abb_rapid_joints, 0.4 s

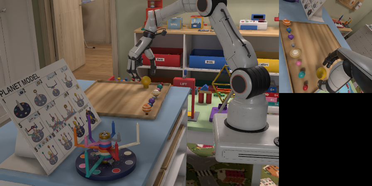R joints 48 33 76 2 80 -110, 524 -415 78, -21 -11 -97, 84 48 -24, 62, tips 22 25 177, 33 108 178, 9 108 178, -14 57 94, -30 55 84. Torso joints 358. Base. Camera 268 1311 590, 16 -93 -33, -99 -16 -2
MoveAbsJ [48.4,33.1,76.2,1.8,80.5,-109.9], vmax, fine, tool0;
g_MoveTo 62.0;
Set_thumb [21.6,24.6,176.7];
Set_index [33.3,107.7,178.3];
Set_middle [8.6,108.2,178.0];
Set_ring [-13.7,56.9,94.0];
Set_little [-30.0,55.3,84.3];
Set_torso [358.2];
Set_base [0.0,0.0,0.0];

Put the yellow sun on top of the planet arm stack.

MoveAbsJ [48.4,34.2,78.5,3.9,76.7,-110.1], vmax, fine, tool0;
g_MoveTo 61.6;
Set_thumb [21.5,24.8,177.1];
Set_index [33.3,107.3,177.8];
Set_middle [8.6,108.6,178.0];
Set_ring [-13.7,57.0,93.8];
Set_little [-30.4,56.1,83.6];
